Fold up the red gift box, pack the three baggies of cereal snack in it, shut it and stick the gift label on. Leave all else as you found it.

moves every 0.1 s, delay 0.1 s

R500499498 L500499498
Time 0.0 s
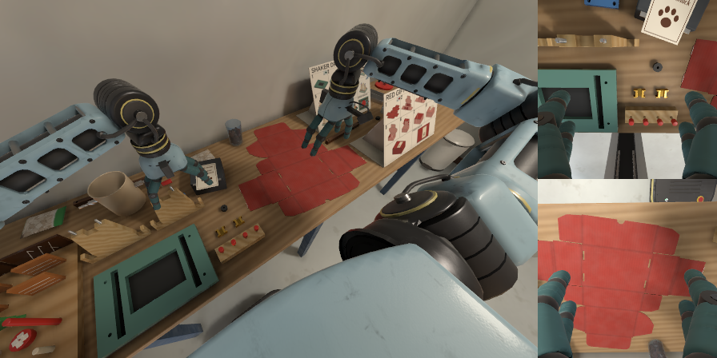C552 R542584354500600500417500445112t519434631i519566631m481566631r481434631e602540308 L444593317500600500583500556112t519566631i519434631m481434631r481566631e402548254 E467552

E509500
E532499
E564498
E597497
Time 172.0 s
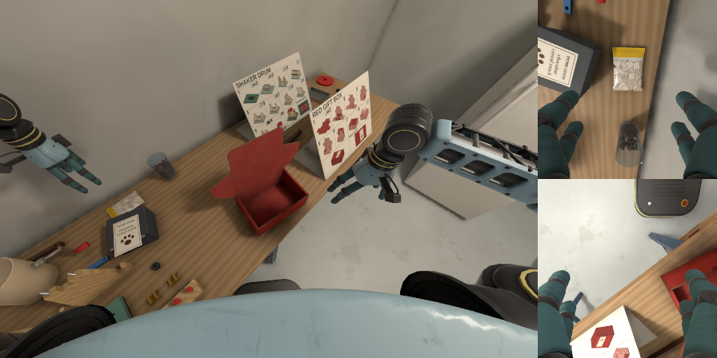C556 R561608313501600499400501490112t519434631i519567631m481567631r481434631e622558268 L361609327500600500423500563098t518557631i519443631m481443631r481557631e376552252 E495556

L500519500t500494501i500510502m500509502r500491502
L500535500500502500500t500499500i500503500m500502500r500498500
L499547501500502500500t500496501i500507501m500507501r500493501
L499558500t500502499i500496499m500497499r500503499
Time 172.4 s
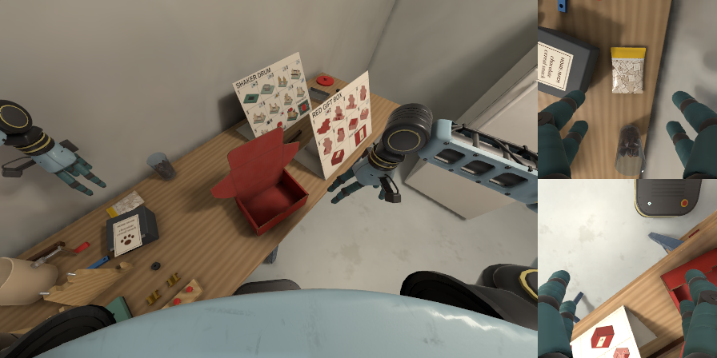C556 R561608313501600499400501490112t519434631i519567631m481567631r481434631e622558268 L361616328500600500424500565089t518554632i519449632m481448632r481553632e376553253 E495556

L500563500
L501566499t500502499
L501567498
L501564498
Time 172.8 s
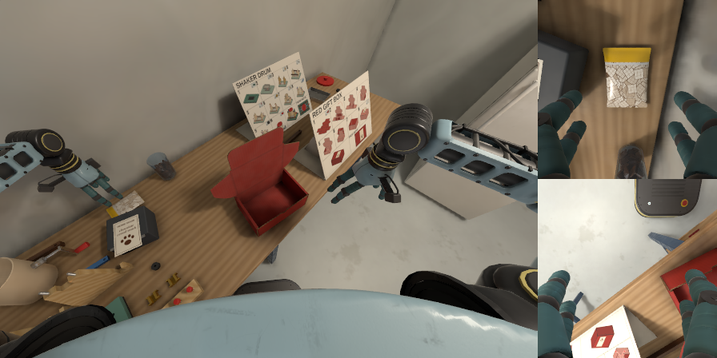C556 R561608313501600499400501490112t519434631i519567631m481567631r481434631e622558268 L361636328501600499424501565093t518555631i519446631m481446632r481555632e378559256 E495556

L501559498
L501548498
L501537498
L500522499
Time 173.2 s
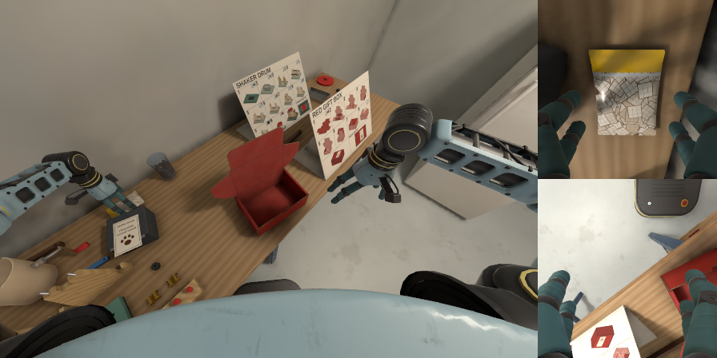C556 R561608313501600499400501490112t519434631i519567631m481567631r481434631e622558268 L361654328501600499424501565093t518555631i519445631m481445631r481555631e381567261 E495556

L500511499
hold
hold
hold
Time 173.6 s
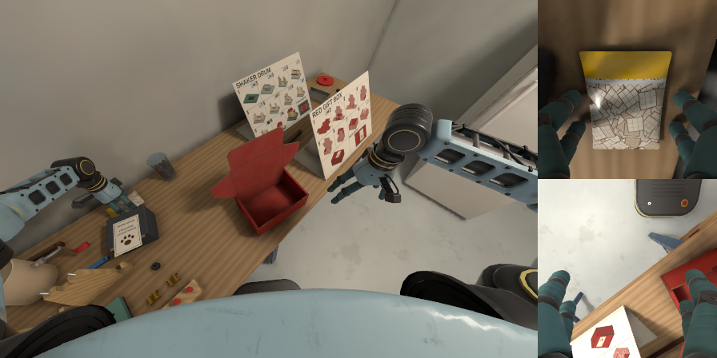C556 R561608313501600499400501490112t519434631i519567631m481567631r481434631e622558268 L360658328500600500424500565093t518555631i519445631m481445631r481555631e383569263 E495556

hold
Lt500495500i500505500m500504500r500496500
L501499499
Lt500495500m500504500
Lt500495500i500505500m500504500r500496500
Lt500494500i500505500m500504500r500496500
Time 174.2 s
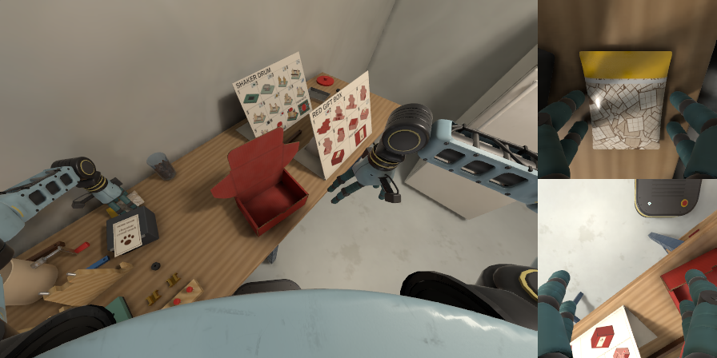C556 R561608313501600499400501490112t519434631i519567631m481567631r481434631e622558268 L360658328500600500424500565084t519550631i519449631m481449631r481552631e383569263 E495556

Lt500494500i500505500m500504500r500496500
Lt500500501i500499500m500504500r500496500
Lt500501500i500499500m500499500r500496500
Lm500499500r500496500
Lt500497500i500505500m500504500
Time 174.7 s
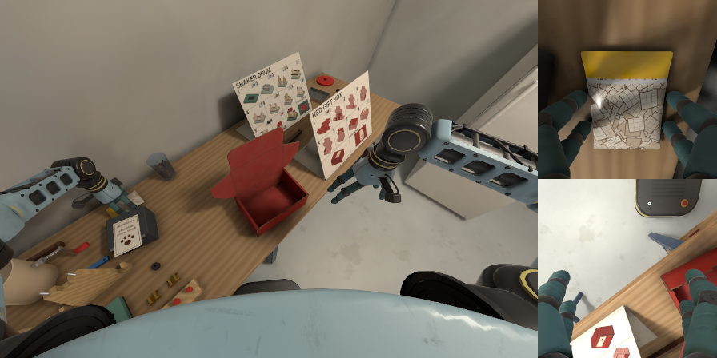C556 R561608313501600499400501490112t519434631i519567631m481567631r481434631e622558268 L360658328500600500424500565080t519547631i519451631m481452631r481547631e383569263 E495556

Lt500493500i500511500m500511500r500492500
Lt500492500i500512500m500512500r500490500
hold
Li500510501
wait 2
L501489499
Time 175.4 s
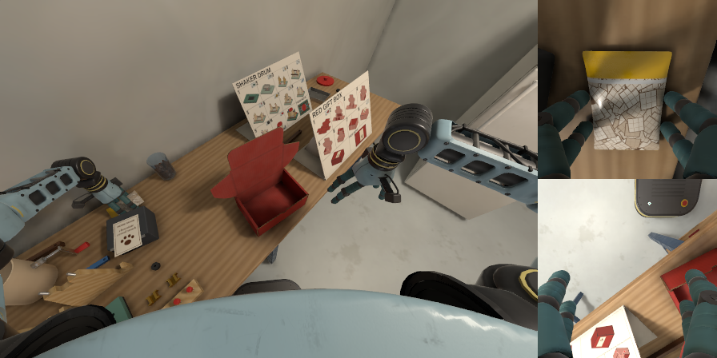C556 R561608313501600499400501490112t519434631i519567631m481567631r481434631e622558268 L361658328500600500424500565075t519545631i519454631m481454631r481545631e383569263 E495556

L501477499e493486495
L501460499
L500447498
L500436498
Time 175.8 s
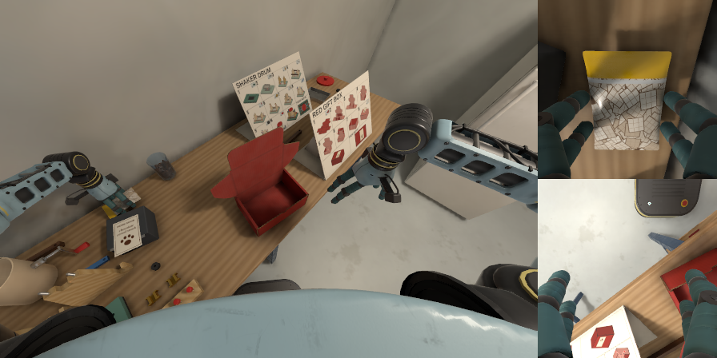C556 R561608313501600499400501490112t519434631i519567631m481567631r481434631e622558268 L361650328500600500424500565074t519545631i519454631m481454631r481545631e381566261 E495556

L500429498
L501425498
L503425497
L514432492500496500500
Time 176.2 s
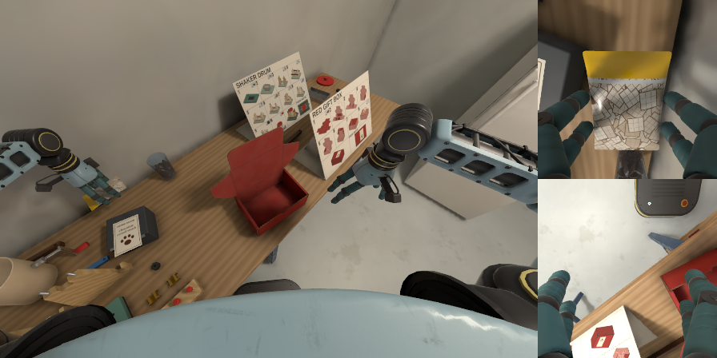C556 R561608313501600499400501490112t519434631i519567631m481567631r481434631e622558268 L361629328500600500424500565074t519545631i519454631m481454631r481545631e377558255 E495556

L529442486500490500500
L546459479500484500500
L558475474500480500500
L565488470499478499500
